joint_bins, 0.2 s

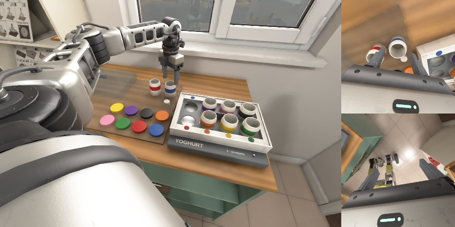R joints 150 70 -120 122 -60 102 -129, 310 -290 285, 0 0 -100, 0 -100 0, 110. L joints 85 63 -84 69 -93 91 4, 491 463 108, -1 0 -100, -5 -100 0, 68. Torso joints 391. Base. Head 46 45. Camera 97 58 446, 49 50 -71, 72 -70 0

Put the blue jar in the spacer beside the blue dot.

128 128 128 128 128 128 128 255 125 128 128 128 128 125 128 158 128 128 128 128 128 128
